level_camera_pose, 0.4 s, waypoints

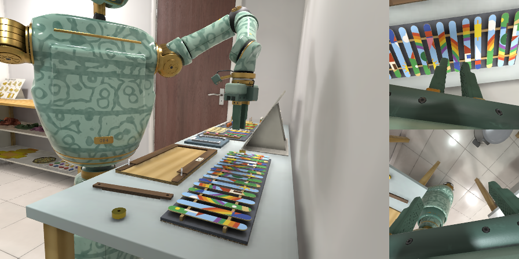R -420 -85 245, 0 100 0, -88 0 -48, 110. L 138 92 685, 0 100 2, 67 -2 74, 22. Base. Camera 240, 1 16 99, 100 -5 0
R395479311500600500412500452110 L535523421500600502567498574022 B500500500

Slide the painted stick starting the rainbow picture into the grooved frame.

L523543393500600501540499592022
